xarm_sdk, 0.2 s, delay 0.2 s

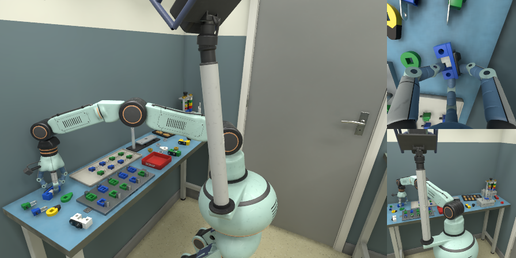R 559 382 20, -3 7 -100, 91 -41 -6, 25, tips 0 -24 146, 18 14 145, -13 7 143. Base. Camera -297 813 597, 42 -83 -36, -89 -46 3
arm.set_servo_cartesian([558.6, 381.9, 20.3, -176.5, -3.0, 65.6])
arm.set_gripper_position(150)
arm.move_thumb(0.0, -24.0, 145.8)
arm.move_index(17.6, 14.2, 145.3)
arm.move_middle(-13.1, 7.4, 143.1)
base.move(0.0, 0.0, 0.0)

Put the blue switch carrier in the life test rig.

arm.set_servo_cartesian([558.2, 381.7, 35.8, -176.6, -2.9, 65.6])
arm.set_gripper_position(60)
arm.move_thumb(0.0, -8.4, 139.0)
arm.move_index(3.7, -1.8, 136.3)
arm.move_middle(-2.3, 1.0, 136.6)
base.move(-0.1, 0.2, 0.0)
